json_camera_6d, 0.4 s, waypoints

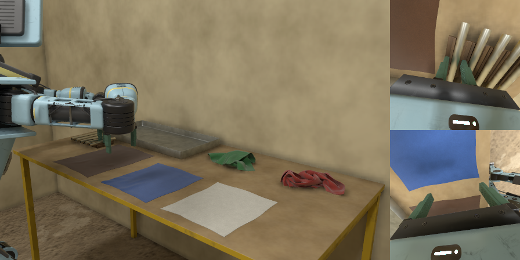R -288 65 1442, -1 97 26, -65 19 -73, 110. L -472 51 1883, -1 97 25, -76 -17 62, 28. Base. Camera 1366, 1 -97 -26
{"right": {"position": [-0.288, 0.065, 1.442], "rotation": [0.759, 0.174, -0.628, -0.651, 0.195, -0.733], "gripper": 0.110}, "left": {"position": [-0.472, 0.051, 1.883], "rotation": [-0.645, 0.190, -0.740, -0.764, -0.170, 0.623], "gripper": 0.028}, "base": [0.000, 0.000, 0.000]}

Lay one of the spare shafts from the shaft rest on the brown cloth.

{"right": {"position": [-0.288, 0.065, 1.443], "rotation": [0.759, 0.174, -0.628, -0.651, 0.194, -0.733], "gripper": 0.110}, "left": {"position": [-0.472, 0.050, 1.883], "rotation": [-0.645, 0.188, -0.741, -0.764, -0.169, 0.623], "gripper": 0.021}, "base": [0.000, 0.000, 0.000]}
